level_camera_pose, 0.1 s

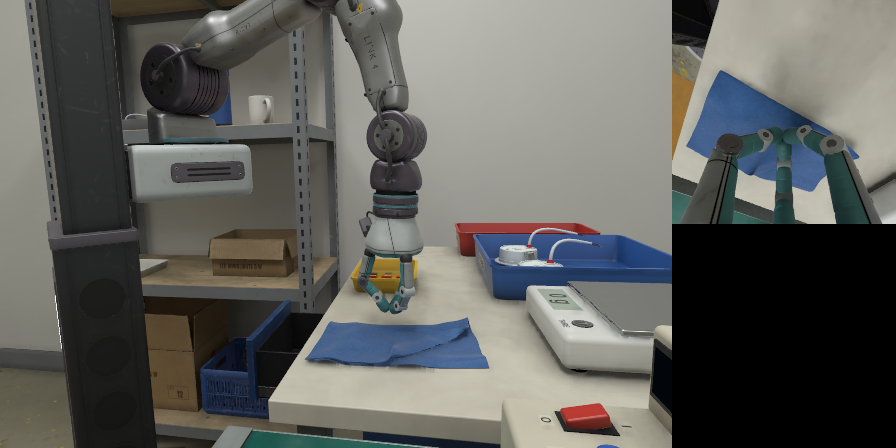R 71 202 588, -4 100 2, 99 4 -15, 1, tips 0 -9 119, 6 3 118, -6 3 118. Camera 987, 0 14 99, 100 3 0
R518550397496600502599504485001t500500500i500500500m500500500

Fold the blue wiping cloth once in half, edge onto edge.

R519551396499600500597501474007t500493504i508505505m492505505
